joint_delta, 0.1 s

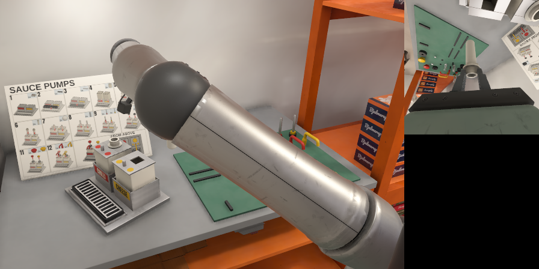R joints -62 54 -69 79 20 58 59, 653 150 1058, 34 -47 -82, 81 59 0, 26. Torso joints 519. Camera -176 382 1458, 81 -32 -48, -37 -93 -1

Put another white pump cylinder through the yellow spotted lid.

R478517507454497539537490
